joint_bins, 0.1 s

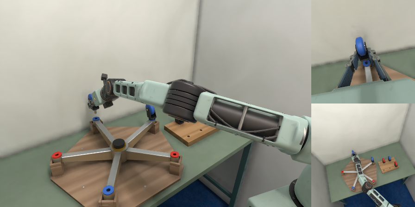R joints -52 80 -56 44 69 21 166, 803 475 181, 76 30 -58, 37 -93 0, 33. Torso joints 355. Base. Camera -143 488 647, 84 -29 -46, -32 -95 1

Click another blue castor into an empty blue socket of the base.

128 129 127 127 128 128 129 0 128 128 128 128
